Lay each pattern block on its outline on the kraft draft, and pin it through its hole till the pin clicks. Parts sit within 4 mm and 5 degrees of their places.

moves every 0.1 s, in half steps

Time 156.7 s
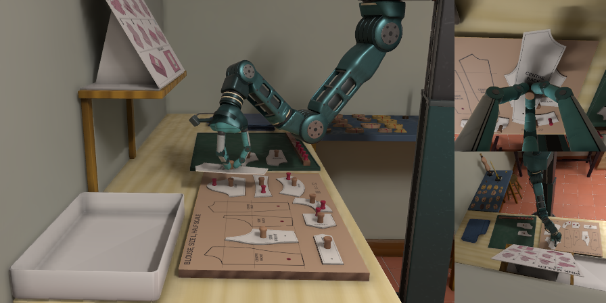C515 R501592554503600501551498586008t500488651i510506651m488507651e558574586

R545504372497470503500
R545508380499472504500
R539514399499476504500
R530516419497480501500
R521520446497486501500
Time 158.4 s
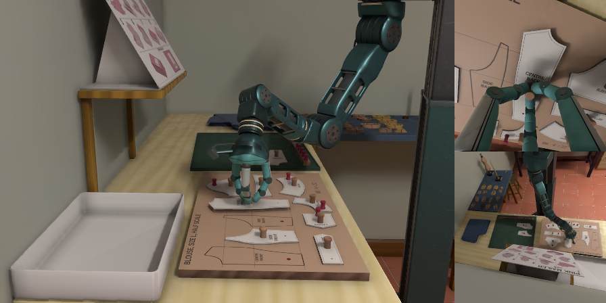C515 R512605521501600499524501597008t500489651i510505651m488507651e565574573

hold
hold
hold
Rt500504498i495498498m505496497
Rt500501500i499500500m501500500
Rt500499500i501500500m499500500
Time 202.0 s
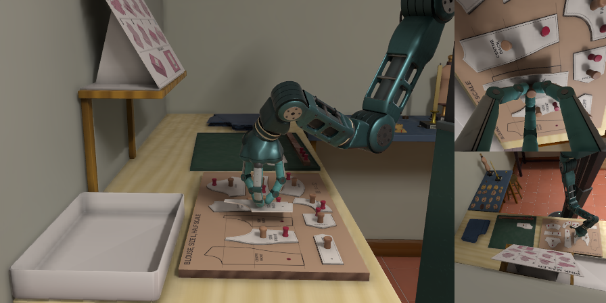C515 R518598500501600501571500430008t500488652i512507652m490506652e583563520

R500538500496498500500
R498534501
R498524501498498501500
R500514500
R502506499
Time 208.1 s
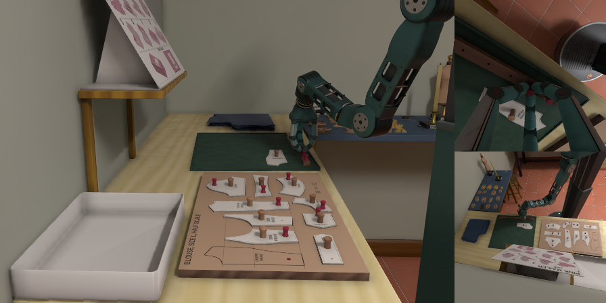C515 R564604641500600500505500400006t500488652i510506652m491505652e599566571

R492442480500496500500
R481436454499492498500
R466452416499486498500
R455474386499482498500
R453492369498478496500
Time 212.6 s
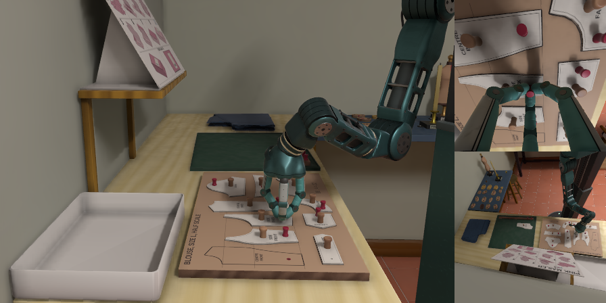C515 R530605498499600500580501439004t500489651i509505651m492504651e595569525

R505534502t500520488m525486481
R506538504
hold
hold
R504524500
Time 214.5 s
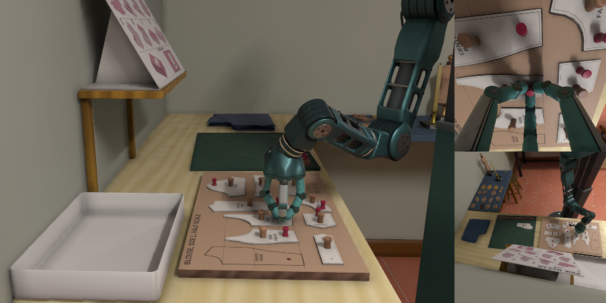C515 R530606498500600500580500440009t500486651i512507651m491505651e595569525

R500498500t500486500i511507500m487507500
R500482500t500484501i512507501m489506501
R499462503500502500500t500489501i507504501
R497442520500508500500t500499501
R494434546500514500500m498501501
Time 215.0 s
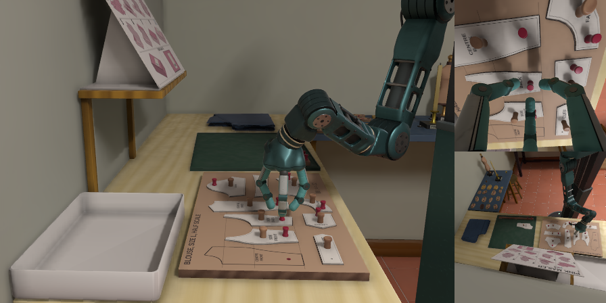C515 R530599500500600500578500438037t500471652i523513652m479512652e593568524

R489448584501526502500t500503500
R487470619501538502500
R488488639503546501500
R489496641503548501500
R492500641503548501500
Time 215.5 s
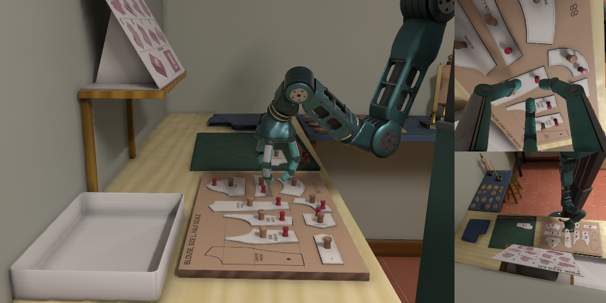C515 R527592529498600501554501416035t500474652i523513652m478513653e591568532

R496502641503548501500
R501502641503548501500
R505500641503548501500
R505500641502550499500
R507500640502552499500
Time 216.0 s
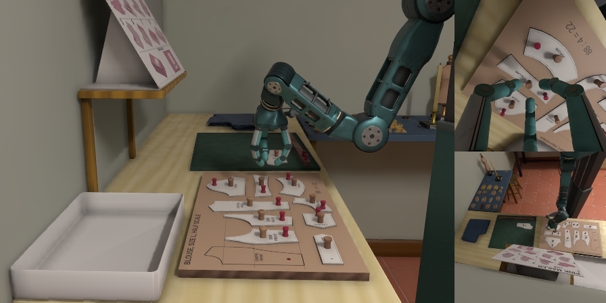C515 R527592561498600502519502402035t500474652i523513652m478513653e587568543

R510500641502552499500
R512500642502552499500
R516500640500552500500
R519500641500554500500
R525500640500556500500
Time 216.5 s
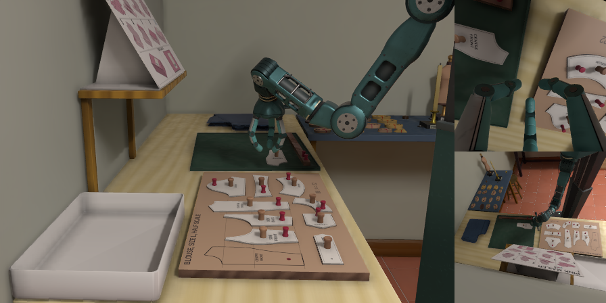C515 R530592597500600501473501404035t500474652i522513652m478513653e580562559

R528502638502558499500
R535506633500556500500
R539514624500554500500
R536524601501546502500
R528532576501534502500
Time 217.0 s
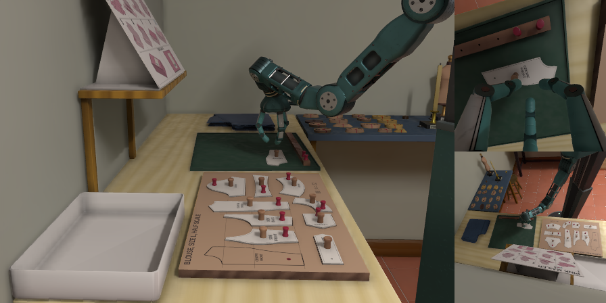C515 R539594631501600500430500429035t500474652i522513652m478513653e575552579

R517534545501520502500
R507530523503510501500
R504518507502504499500
R501506502
hold
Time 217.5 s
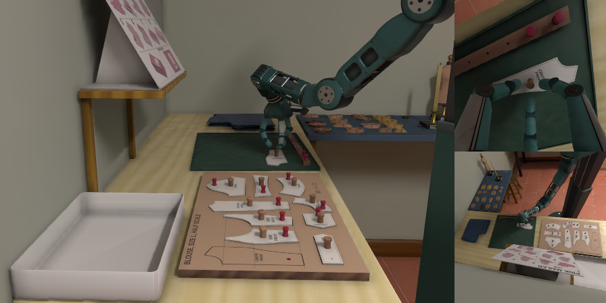C515 R542601640500600500421500439035t500474652i522513652m478513653e575549583

hold
R499514498t500505500i496498500m504497500
R497526499
R500530500m505497500
R498524501t500505500i496498500m505497500
R500520500t500505500i496498500m505497500
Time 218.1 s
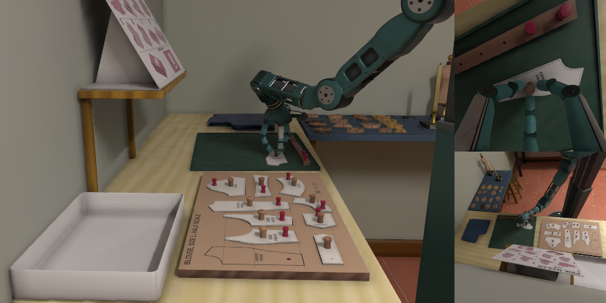C515 R542606640500600500421500439025t500479652i519511652m483510653e575549583

R500512500i496498500m505497500
Rt500505500i496498500m505497500
Rt500505500i496498500m505497500
Ri496498500
Rt500504500i496498500
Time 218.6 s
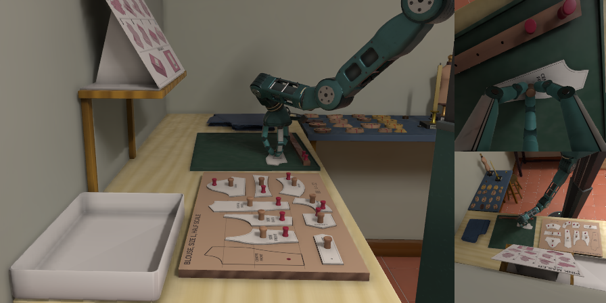C515 R542607640500600500421500439012t500486653i514508653m489506653e575549583

Rt500502499i497498499m504498498
R500498500t500506497i493496496m509495495
R500480500t500509495i488493493m513492492
R497460499i488493493m513492492
R480440492499502503500
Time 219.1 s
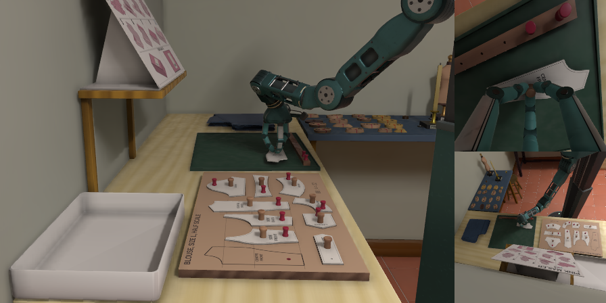C515 R542605640500600500421500439009t500488652i512507652m490506652e575549583

R457432482498504505500
R420442467498510510500
R389462451497514513500
R373476441496516513500
R372484435497518515500
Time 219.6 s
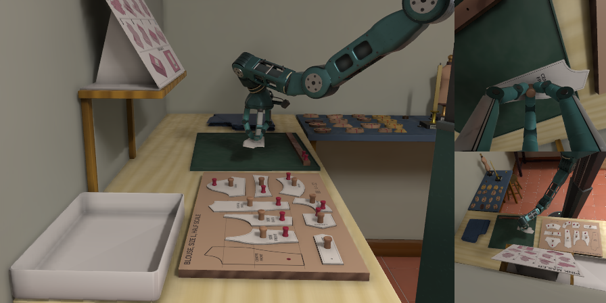C515 R523592632493600499417494445009t500488652i512507652m490506652e563539583

R378484428497524520500
R384482423496526522500
R390480417495530525500
R394480408493532526500
R401480400491536527500
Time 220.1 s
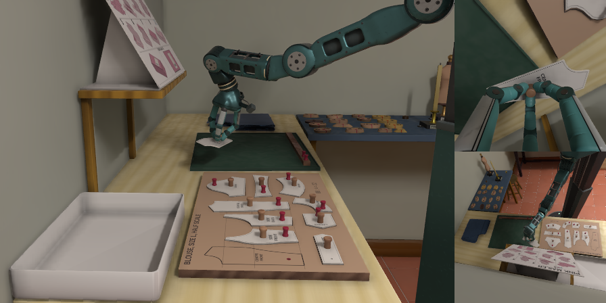C515 R493587612475597500409476465009t500488652i512507652m490506652e549525576

R408478395489536526500
R419480386486538525500
R427482380485540523500
R440486374484540522500
R448488369484538517500
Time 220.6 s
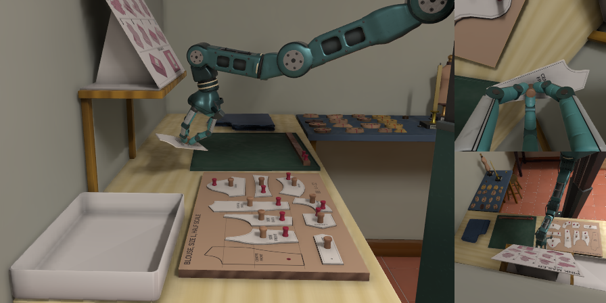C515 R469582580453588502412453503009t500488652i512507652m490506652e544525562

R464494364484538513500
R473496361483538506500
R492502358484536499500
R504502359485534497500
R521510361487532489500
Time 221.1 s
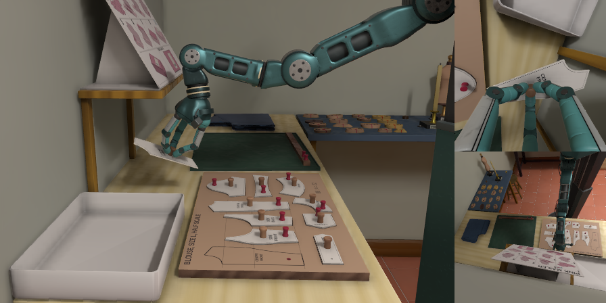C515 R463581548451587506419452534009t500488652i512507652m490506652e543529544

R532514362487528484500
R543516365490526480500
R555520371491524478500
R562520376491522478500
R568520378490522476500
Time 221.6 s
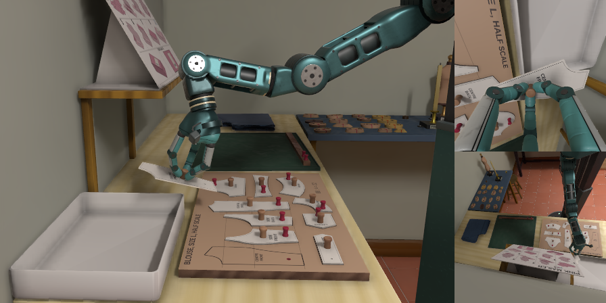C515 R476586510469595509425470559009t500488652i512507652m490506652e545530528

R573518379492520475500
R577518384493520477500
R580518385492520480500
R583518385491520482500
R583518390489518483500
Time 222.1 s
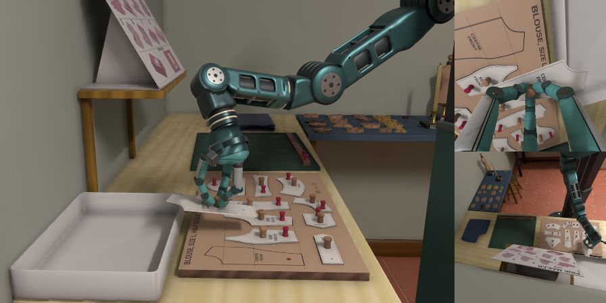C515 R494590482487599506432487572009t500488652i512507652m490506652e552534514

R582520397490516485500i489493493m511493493
R567520412492516488500
R553520428495512491500
R536522452496508493500
R523520470495506496500
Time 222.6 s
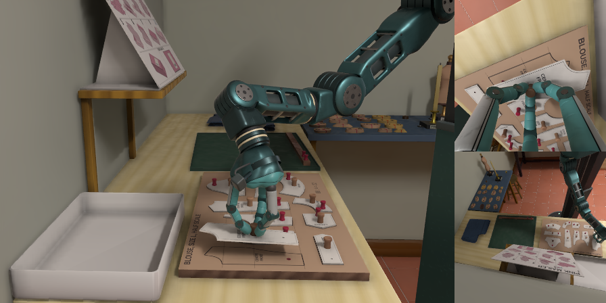C515 R512595459499600501441498581008t500488652i512507652m490506652e559538506

R510512488
hold
hold
R500500500
hold
R501508502
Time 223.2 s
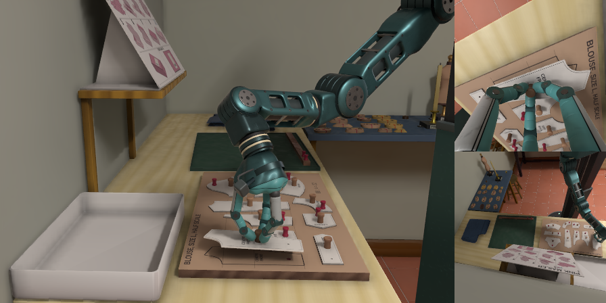C515 R514598456500600500443500582008t500488652i512507652m490506652e560539506

R502522504499498498500
R502534504
R501532502499498498500
R501526502
R501516502
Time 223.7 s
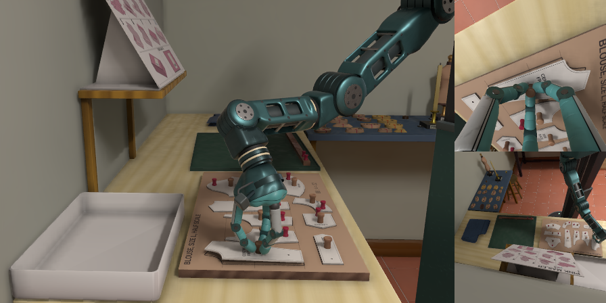C515 R514604457501600499442501581008t500488652i512507652m490506652e559538506

R500510500
R500504500m511493494
hold
hold
Rt500507496i492495495m508494495
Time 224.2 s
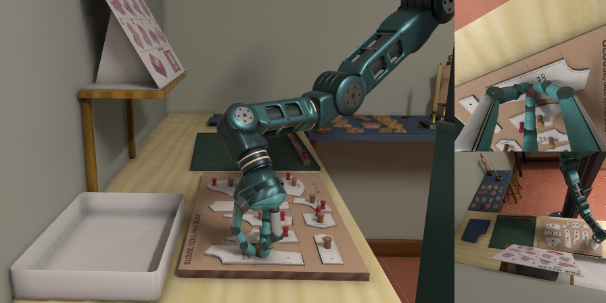C515 R514605457501600499442501581008t500488652i512507652m490506652e559538506

Rt500502499i497498499m503498499
Rt500499500i501500500m499500500
Rt500499500m499501500
Rt500498500i501501500m498501500
Rt500498500i502501500m498501500
Rt500494500i505503500m494504500
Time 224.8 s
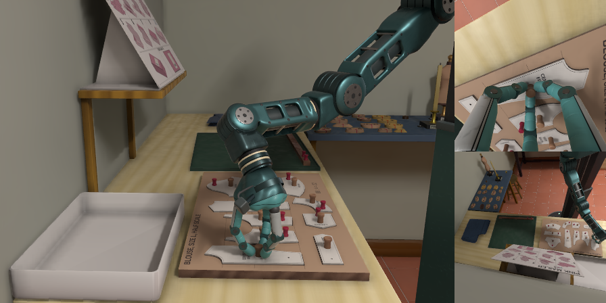C515 R514606457501600499442501581014t500485652i515508652m488507653e559538506

Rt500494500i505503500m493504500
Ri503502500
hold
R500496500t500499500
R500482500
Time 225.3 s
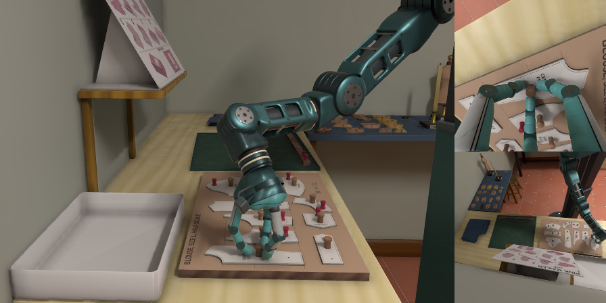C515 R514605457501600499442501581026t500479652i518511652m481511653e559538506

R501466502
R500448513499504498500
R500440531501510497500
R497450569501522497500
R497468607502534495500
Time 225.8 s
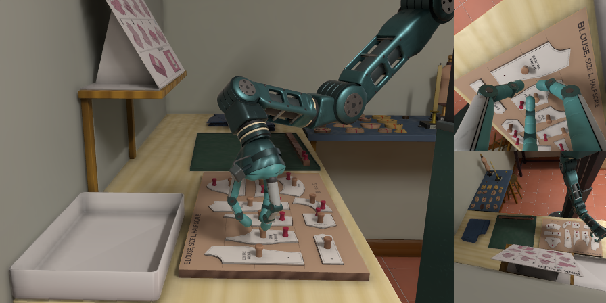C515 R514593466502600499451502587026t500479652i518511652m481511653e561543511

R499486633502542495500
R502496640502546495500
R510500641501548497500
R513500639502550499500
R519500638503550501500
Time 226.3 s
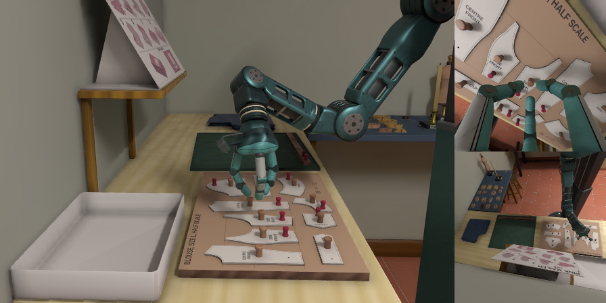C515 R516592502504600498491503600026t500479652i518511652m481511653e570558531

R524500638501548502500
R528502638502548504500
R530502637502550504500
R534500636502550504500
R535500635501548502500
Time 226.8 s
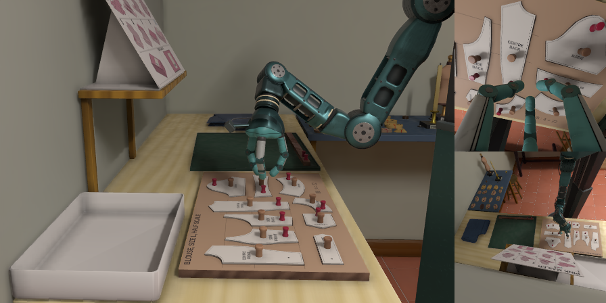C515 R523592537500600496534503594026t500479652i518511652m481511653e585567546

R537500634501548502500
R540500635501548502500
R542500634503546501500
R543502633503546501500
R546502634503546501500
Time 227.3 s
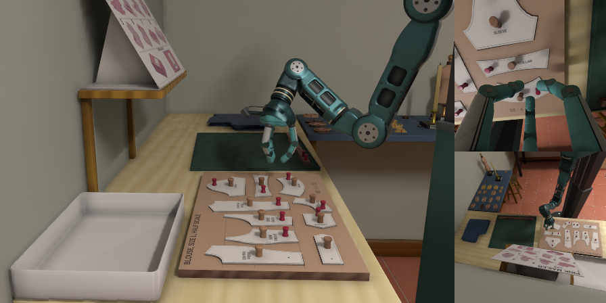C515 R534592571497600497570505572026t500479652i518511652m481511653e595569555

R550500632504544498500
R552500631504542498500
R555500629503542496500
R560502629503540496500
R563502627503540496500
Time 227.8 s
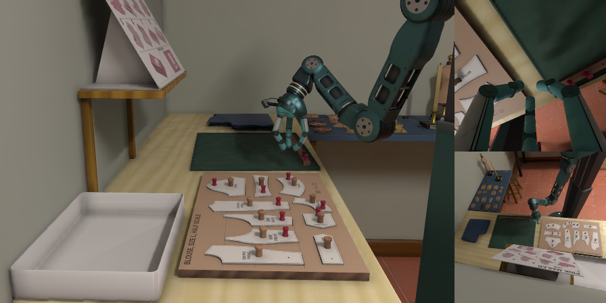C515 R549592605498600499591503541026t500479652i518511652m481511653e600568565

R565510622503538496500
R563516614503536496500
R555524593501530497500
R542530573502522499500
R526532545502514499500
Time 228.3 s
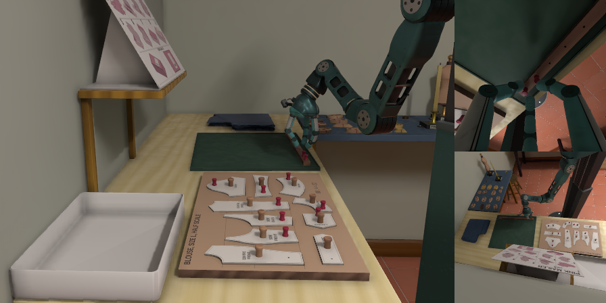C515 R563597629499600499599501516026t500479652i518511652m481511653e604565575

R513528525
R505518509502502499500
hold
hold
hold
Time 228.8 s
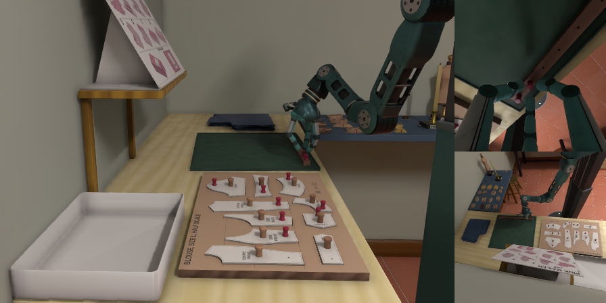C515 R564601631500600500599500514026t500479652i518511652m481511653e605565576

R500512500t500504500i496498500m505497499
R500524500
R500526500t500504500i496498500m505497500
R500516500t500504500i496498500m504498500
R500508500t500504500i496498500m504498500
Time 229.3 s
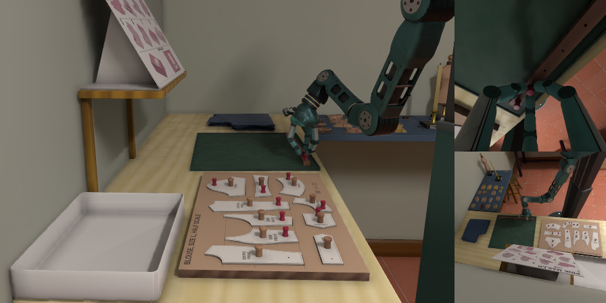C515 R564605631500600500599500514015t500484652i514508652m487508652e605566575

Rt500504500i496498500m504498500
R500500500t500504500i496498500m504498500
Rt500501500i498499499m502499499
R500498500t500504498i494496496m506497496
R500494500t500507496i490494494m510494494
